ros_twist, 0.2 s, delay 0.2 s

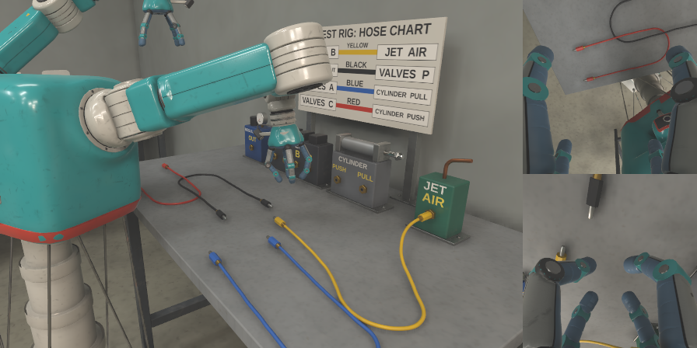R 335 -469 93, -3 -17 -99, 49 -86 13, 41, tips 0 -27 123, 27 0 123, 0 27 124, -27 0 123. L 417 -34 410, 0 0 -100, 0 -100 0, 126, tips 0 73 123, 73 0 123, 0 -73 123, -73 0 123. Base. Camera -478 -793 385, 85 42 -31, 44 -90 -1

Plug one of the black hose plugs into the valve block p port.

right_twist: {linear: {x: 0.017, y: 0.131, z: -0.068}, angular: {x: 0.01, y: 0.02, z: -0.36}}
right_gripper: {position: 0.040}
right_thumb: {thumb_x: 0.000, thumb_y: 0.000, thumb_z: 0.000}
right_index: {index_x: 0.000, index_y: 0.000, index_z: 0.000}
right_middle: {middle_x: 0.000, middle_y: 0.000, middle_z: 0.000}
right_ring: {ring_x: 0.000, ring_y: 0.000, ring_z: 0.000}
left_twist: {linear: {x: 0.000, y: 0.000, z: 0.000}, angular: {x: 0.00, y: 0.00, z: 0.00}}
left_gripper: {position: 0.126}
left_thumb: {thumb_x: 0.000, thumb_y: 0.000, thumb_z: 0.000}
left_index: {index_x: 0.000, index_y: 0.000, index_z: 0.000}
left_middle: {middle_x: 0.000, middle_y: 0.000, middle_z: 0.000}
left_ring: {ring_x: 0.000, ring_y: 0.000, ring_z: 0.000}
cmd_vel: {linear: {x: 0.000, y: 0.000}, angular: {z: 0.00}}
